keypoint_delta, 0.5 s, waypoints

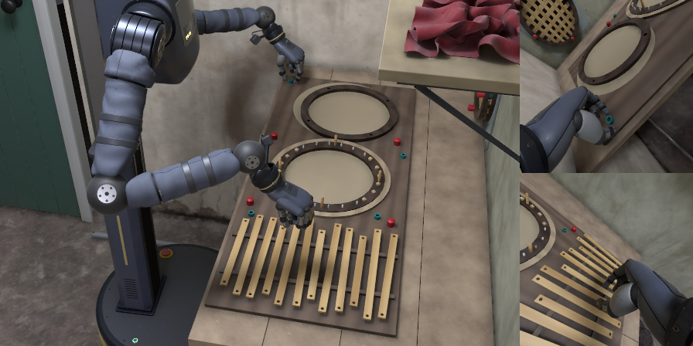R 75 1146 1210, 0 100 0, 98 0 -20, 13, tips 15 27 124, 15 66 125, 6 43 75, -10 40 66, -22 39 60. L 93 1258 2035, 0 100 0, -89 0 45, 14, tips 15 -26 125, 15 -67 125, 6 -44 75, -10 -40 66, -21 -39 60. Base. Camera 1285, 0 63 77, 100 1 0

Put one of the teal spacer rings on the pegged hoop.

R501500500495500502503500500t500500500i500501500m500500500r500500499l500500500 L500500500510500495490500505t500491500i500507500m500500500r500500499l500500500 B500500500
